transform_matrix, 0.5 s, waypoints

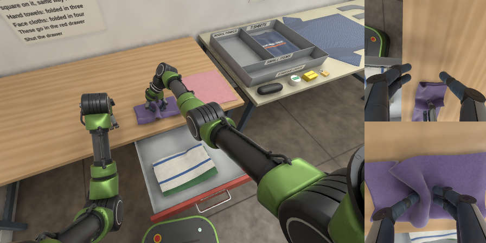R 712 19 820, 1 0 -100, 21 -98 0, 27, tips 0 -21 144, 12 22 146, -12 22 145. L 611 221 914, 14 3 -99, 96 24 14, 56, tips 0 37 146, 12 -36 147, -12 -36 146. Base. Head -10 55. Camera 105 -12 1552, 56 -10 -82, -17 -99 0
right matrix: 0.978 0.209 0.010 0.712 0.209 -0.978 0.002 0.019 0.010 0.000 -1.000 0.820; gripper: 0.027; thumb: 0.000 -0.021 0.144; index: 0.012 0.022 0.146; middle: -0.012 0.022 0.145
left matrix: -0.244 0.960 0.139 0.611 0.970 0.243 0.030 0.221 -0.004 0.142 -0.990 0.914; gripper: 0.056; thumb: 0.000 0.037 0.146; index: 0.012 -0.036 0.147; middle: -0.012 -0.036 0.146
base: 0.000 0.000 0.000
head: -0.173 0.959

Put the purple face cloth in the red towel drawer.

right matrix: 0.978 0.210 0.005 0.710 0.210 -0.978 0.002 0.019 0.006 -0.001 -1.000 0.814; gripper: 0.000; thumb: 0.000 -0.007 0.140; index: 0.012 0.008 0.143; middle: -0.012 0.009 0.143
left matrix: -0.244 0.960 0.138 0.611 0.970 0.243 0.031 0.221 -0.004 0.142 -0.990 0.913
head: -0.172 0.961
